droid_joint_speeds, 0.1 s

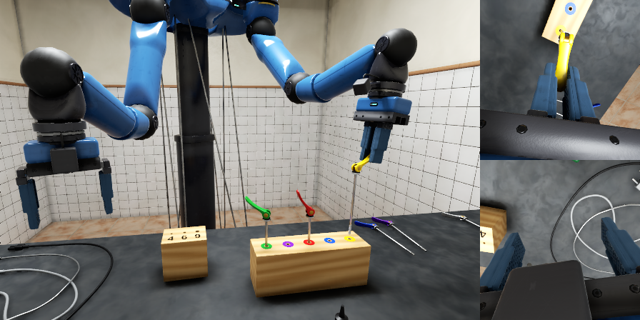R joints 34 20 94 0 -113 -34, 467 -473 215, 0 0 -100, 0 -100 0, 94. L joints -10 45 62 10 -107 93, 661 76 280, -3 -16 -99, -98 18 0, 13. Torso joints 830. Base. Camera 961 -455 389, -82 53 -21, 54 84 -1

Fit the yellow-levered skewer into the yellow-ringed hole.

[-0.01, 0.00, 0.00, 0.00, 0.00, 0.01, 0.00, 0.01, -0.02, -0.04, 0.00, 0.07, -0.02, 0.99, 0.000, 0.000, 0.000, 0.00]
